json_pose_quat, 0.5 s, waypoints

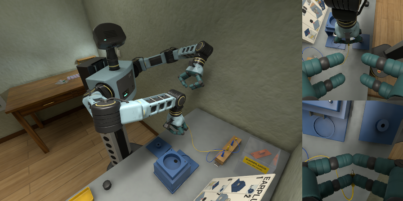R 460 -151 139, 1 2 -100, -95 30 0, 0, tips 19 -6 108, 19 7 108, -19 8 108, -19 -7 108. L 492 -23 337, -25 -61 -75, -93 37 1, 22, tips 19 19 109, 19 -19 109, -19 -19 109, -19 19 109. Base. Camera 558 -667 697, -33 77 -55, 94 34 -8
{"right": {"position": [0.460, -0.151, 0.139], "rotation": [0.007, -0.592, 0.806, 0.005], "gripper": 0.000, "thumb": [0.019, -0.006, 0.108], "index": [0.019, 0.007, 0.108], "middle": [-0.019, 0.008, 0.108], "ring": [-0.019, -0.007, 0.108]}, "left": {"position": [0.492, -0.023, 0.337], "rotation": [0.293, 0.528, -0.773, 0.193], "gripper": 0.022, "thumb": [0.019, 0.019, 0.109], "index": [0.019, -0.019, 0.109], "middle": [-0.019, -0.019, 0.109], "ring": [-0.019, 0.019, 0.109]}, "base": [0.000, 0.000, 0.000]}

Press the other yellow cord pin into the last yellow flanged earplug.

{"right": {"position": [0.468, -0.156, 0.159], "rotation": [0.051, -0.559, 0.827, 0.037], "thumb": [0.019, -0.005, 0.108], "index": [0.019, 0.005, 0.107], "middle": [-0.019, 0.005, 0.106], "ring": [-0.019, -0.005, 0.106]}, "left": {"position": [0.498, -0.076, 0.235], "rotation": [0.426, 0.479, -0.713, 0.284], "middle": [-0.019, -0.020, 0.109], "ring": [-0.019, 0.020, 0.109]}}
